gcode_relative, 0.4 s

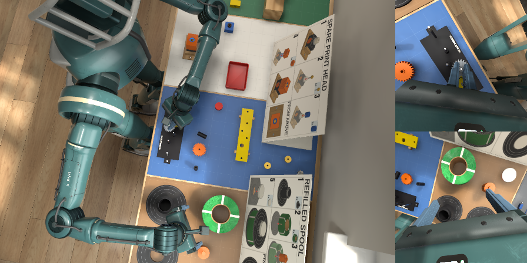R 378 -489 172, 29 17 -94, 50 -86 0, 110. L 235 -148 55, -31 -32 -90, -73 68 1, 10. Base. Camera 382 -445 1368, -3 22 -98, 99 16 1

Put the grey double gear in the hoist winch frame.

T2 G91 G1 X-0.2 Y-0.9 Z-10.3 A0.0 B0.0 C0.0 S0.3
